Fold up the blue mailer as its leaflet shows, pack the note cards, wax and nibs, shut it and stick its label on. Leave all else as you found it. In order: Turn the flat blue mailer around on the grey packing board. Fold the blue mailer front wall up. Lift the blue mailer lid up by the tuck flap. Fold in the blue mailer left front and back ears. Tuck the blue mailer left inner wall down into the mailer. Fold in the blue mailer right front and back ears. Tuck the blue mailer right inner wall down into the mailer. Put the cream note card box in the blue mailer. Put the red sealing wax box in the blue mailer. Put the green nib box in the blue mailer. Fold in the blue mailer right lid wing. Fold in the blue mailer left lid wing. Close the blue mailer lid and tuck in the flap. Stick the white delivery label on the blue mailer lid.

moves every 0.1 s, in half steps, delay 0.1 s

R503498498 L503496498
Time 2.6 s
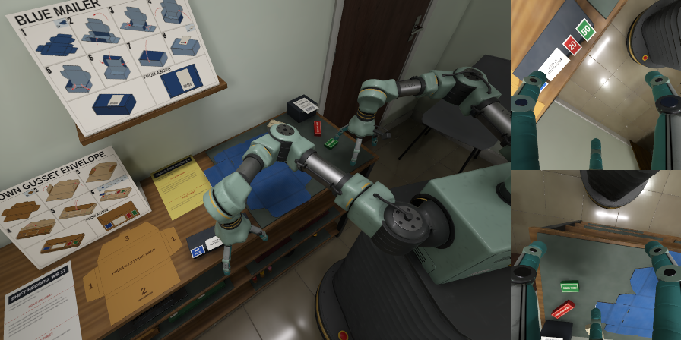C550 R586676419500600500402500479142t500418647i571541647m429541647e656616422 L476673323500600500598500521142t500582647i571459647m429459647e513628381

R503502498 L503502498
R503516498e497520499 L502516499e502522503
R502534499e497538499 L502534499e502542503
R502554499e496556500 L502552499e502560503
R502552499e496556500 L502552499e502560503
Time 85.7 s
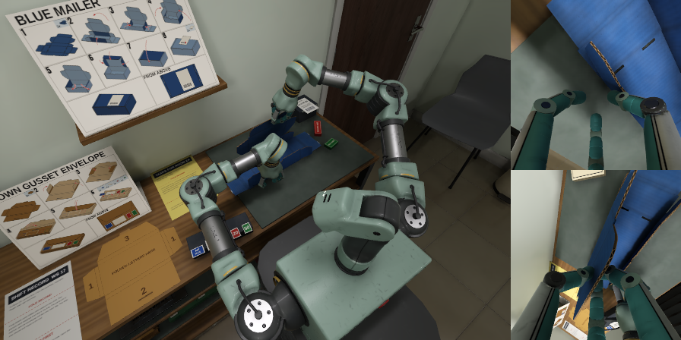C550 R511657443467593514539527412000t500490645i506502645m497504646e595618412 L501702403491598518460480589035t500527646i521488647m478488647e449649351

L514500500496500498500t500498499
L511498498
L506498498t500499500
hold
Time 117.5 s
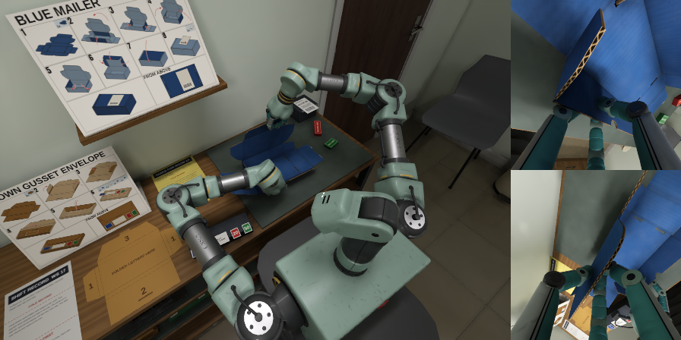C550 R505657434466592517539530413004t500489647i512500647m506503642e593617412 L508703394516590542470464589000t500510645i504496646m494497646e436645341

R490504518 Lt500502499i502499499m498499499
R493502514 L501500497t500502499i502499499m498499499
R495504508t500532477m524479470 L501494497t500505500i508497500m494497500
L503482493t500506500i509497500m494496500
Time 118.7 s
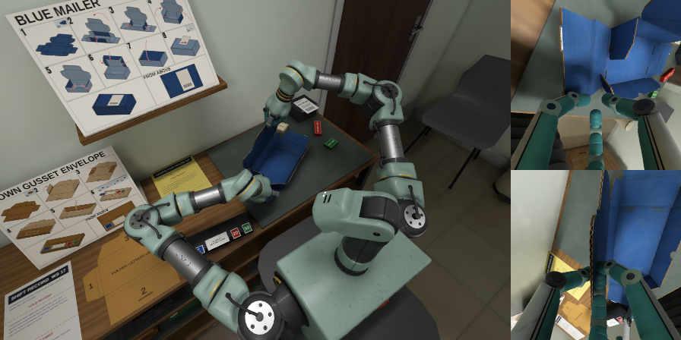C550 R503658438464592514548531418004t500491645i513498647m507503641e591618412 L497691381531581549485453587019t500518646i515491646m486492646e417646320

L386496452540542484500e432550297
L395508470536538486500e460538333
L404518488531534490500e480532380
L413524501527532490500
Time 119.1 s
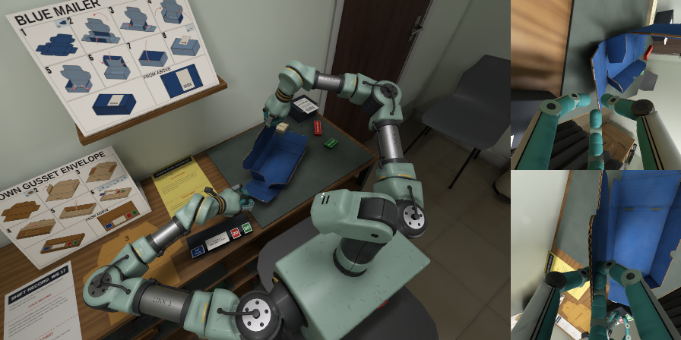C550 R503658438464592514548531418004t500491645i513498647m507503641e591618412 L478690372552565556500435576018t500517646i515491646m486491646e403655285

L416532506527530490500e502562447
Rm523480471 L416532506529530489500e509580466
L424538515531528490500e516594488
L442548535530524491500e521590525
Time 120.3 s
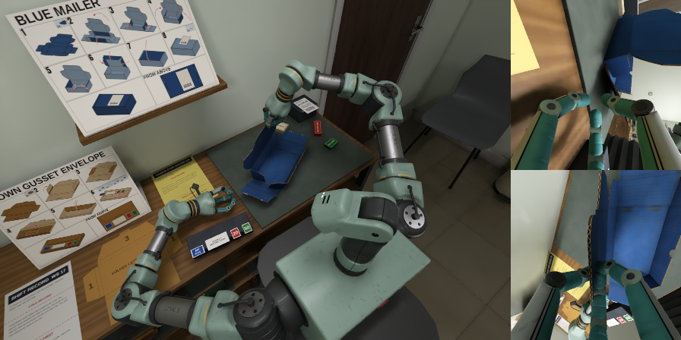C550 R503658438464592514548531418004t500491645i513498647m507502641e591618412 L462706386575541552512414550018t500517646i515491646m486491646e408680285

L498482494t500508500i506497500m493496500
L489448483
R502498499500504500500m523480470 L482414476494496499500
R501496497499514498500 L478396476482488497500
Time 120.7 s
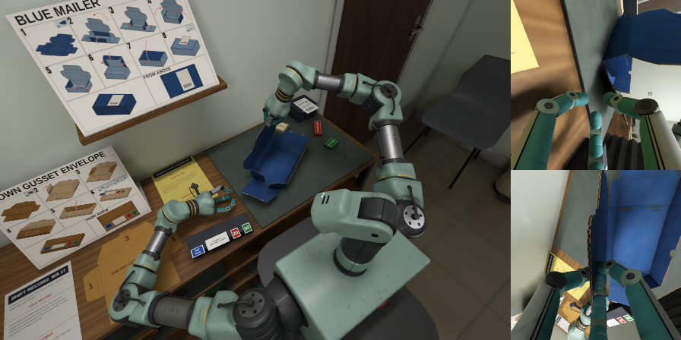C550 R503658438464592514548531418004t500491645i513498647m507502641e591618412 L462703385575541552512414550028t500523647i519489646m481489646e407679284

R499496498498522497500 L483404485464476492500
R499496498497528495500 L490426499445460488500
R499498498497528495500 L499450510431446485500
R499498498497528495500 L504464517425436484500
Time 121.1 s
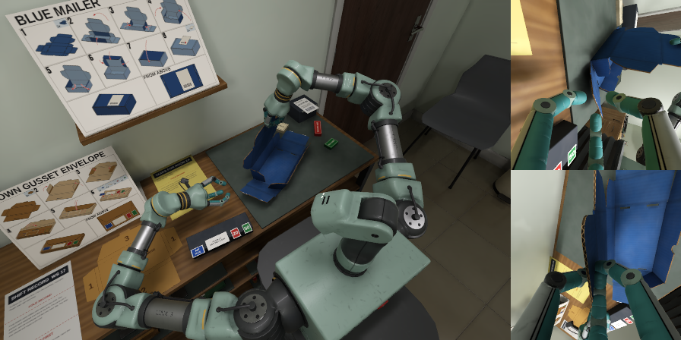C550 R503658438467593516539529413004t500491646i513497647m507502641e590617412 L458687382570547554501424565033t500525646i521488646m479488646e404667282

R499498498497528495500 L506468520428430484500
R499498498497528495500 L506468520434426483500
R499498498497528495500 L506470520439422482500
R499498498497528495500 L507470519443418482500
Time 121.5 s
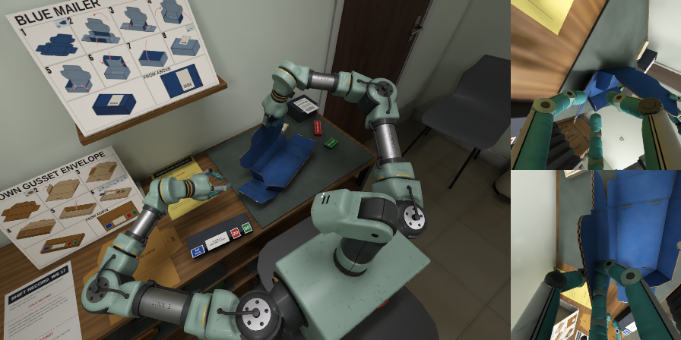C550 R502658438473594518524525406005t500491646i514497647m508502640e586615411 L458682386553565554464459584033t500525646i521488646m479488646e404653288

R499498498497530495500t500528480 L513474520448414481500
R497498499497530495500 L521480522453410482500
R498498501495530496500 L531488523460408483500
R497498499495528496500 L538494523466406484500
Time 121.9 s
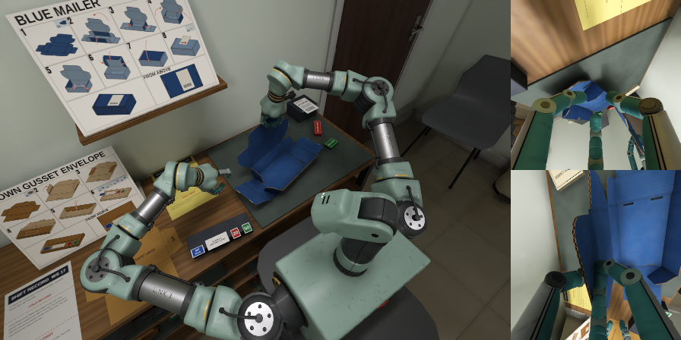C550 R502658438479596520508522403005t500491646i514497647m508502640e583613410 L459678390534578553423491563033t500525646i521488646m479488646e406643297

R499496498497524495500i457487463m522480471 L543500522471404485500
L546500523479402485500e553454590
L548502524484400486500
L548500524491398487500
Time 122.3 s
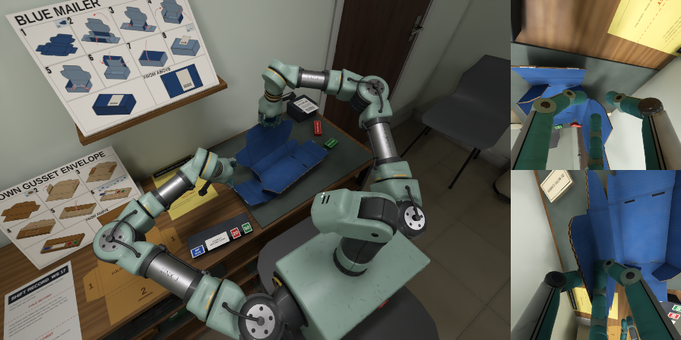C550 R502658438485597520494520402006t500490646i514496646m508502640e579611409 L465678394511586551401507510033t500525646i521488646m479488646e413635311

L541500519495414489500
R502498499 L525498510500446493500
hold
Rm521480471
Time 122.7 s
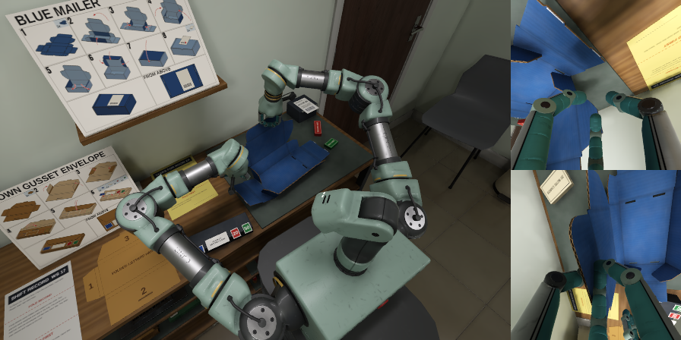C550 R502658438485597520494520402006t500490646i514496646m508502640e579611409 L471679398491587548410513459033t500525646i521488646m479488646e423629324

R500496496500502500500 L498498497
hold
L502498499
L518500505495496496500
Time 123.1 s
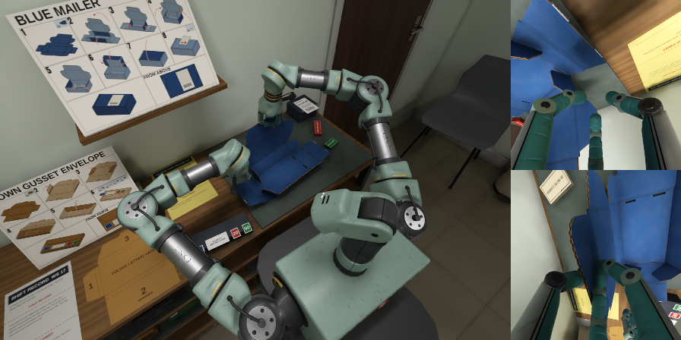C550 R502658438485597520493519402006t500490646i514496646m508502640e579611409 L471679398490587548411513457033t500525646i521488646m479488646e423629325

L550506523484488486500
Rt501528480 L580512539473480479500
Rt501528480 L598518549466476477500
Rt501528480 L589530547471478481500
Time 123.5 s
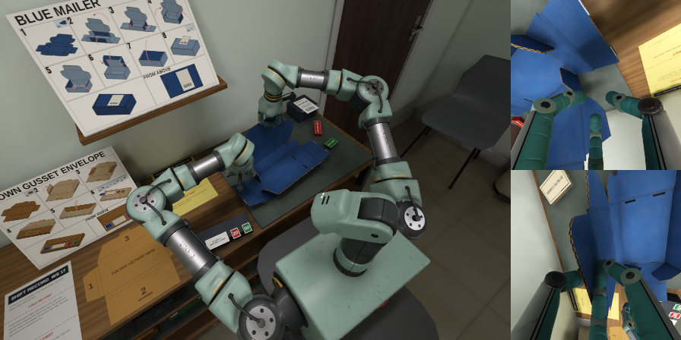C550 R502658438485597520493520402006t500490646i514496646m508502640e579611409 L478680401493591540414515451033t500525646i521488646m479488646e429629332

Rt501528480 L567552542479484485500
Rt501528480 L539570532487490491500
Rt501528480 L515572524
Rt501528480 L504560514
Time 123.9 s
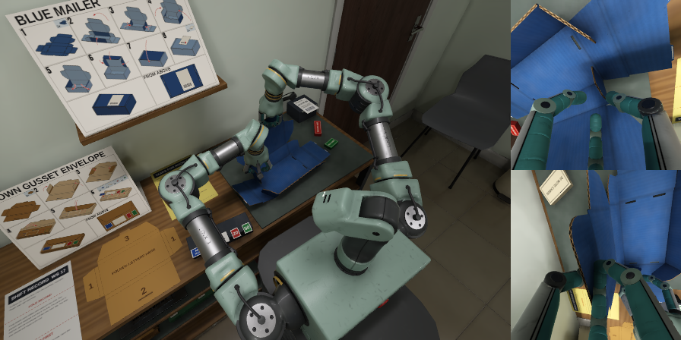C550 R502658439485597520493519402006t500490646i514496646m508502640e579611409 L491689409499597525422515440033t500525646i521488646m479488646e442635344

Rt501528480 L499546510
Rt501528480 L500530504
Rt501528480 L499516503500500500500
Rt501528480
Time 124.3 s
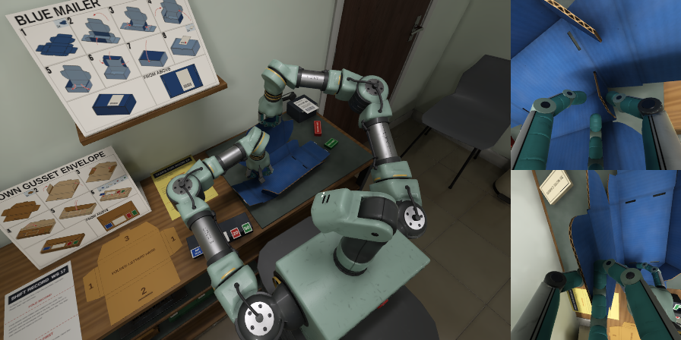C550 R502658438485597520493519402006t500490646i514496646m508502640e579611409 L492698412499597524422515439033t500525646i521488646m479488646e443641346

Rt501528480
Rt501528480m521479472
Rt501528480
Rt501528480
Rt501528480
Rt501528480 L497496495
Rt501528480
Rt501528480
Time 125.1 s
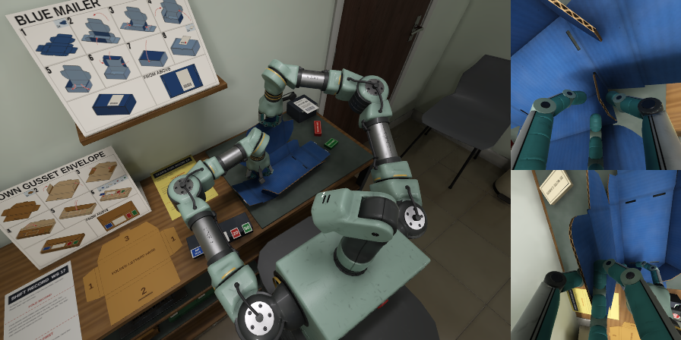C550 R502658438485597520493519402006t500490646i514496646m508501640e579611409 L492699412499597524422515439033t500525646i521488646m479488646e443642347

Rt501528480
Rt501528480
Rt501528480
Rt501528480 Lt500497500i498501500m502501500
Rt501528480 L499500498t500495500i496502500m503502500
Rt501528480 Lt500495500
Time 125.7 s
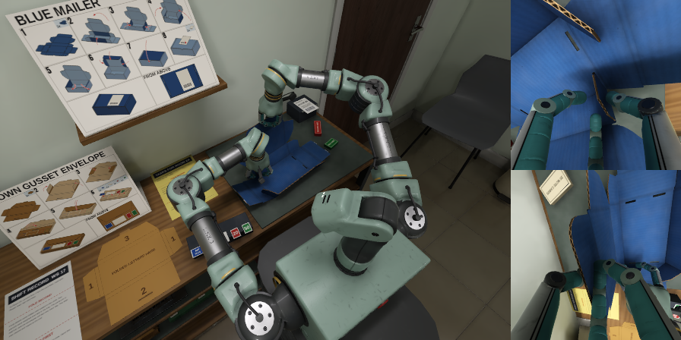C550 R502658438485597520493519402006t500490646i514496646m508501640e579611409 L491699412499597524422515439032t500524646i521488646m479488646e443642346

Rt501528480 L498502497t500495500i496502500m503502500
Rt501528480 Lt500495500i496502500m503502500
Rt501528480 Lt500495500i496502500m503502500
Rt501528480m520479471 L498498497t500495500i496502500m504502500
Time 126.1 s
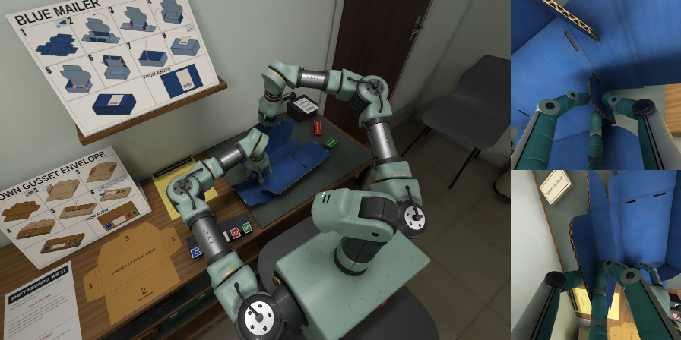C550 R502658438485597520493519402006t500490646i514496646m508501640e579611409 L491700412499597524422515439021t500518647i516491646m483490646e443642346

Rt501528480 Lt500495500i496502500m504502500
R498498497501500502500t501528480 L497496495t500495500i496502500m504502500
Rt501528480 Lt500495500i496502500m504502500
R501498497t501528480m520479472 Lt500500499i496503500m504502500
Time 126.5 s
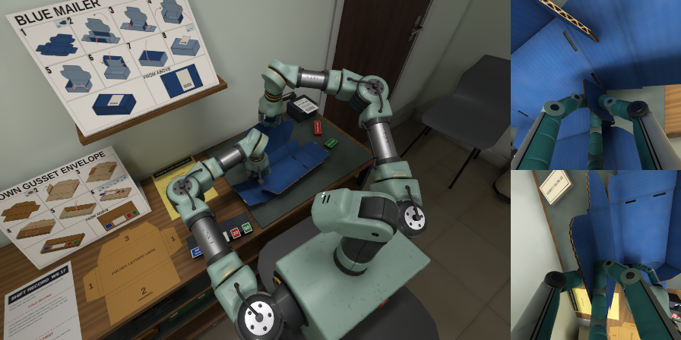C550 R502658438485597520493519402006t500490646i514496646m508501640e579611409 L491700411499597524422515439011t500512647i512493647m487492646e443642346

R507496493502504503500t501528480 L494498499505504504500t500501499i495504499m504503500
R513494487506510506500t501528480 L489498505511510510500i495504499m504503500
R514492481508516509500t501528480 L483500506514514515500i495504500m504503500
R515492479509518511500t501528480 L482498509516516514500i496503500m504503500
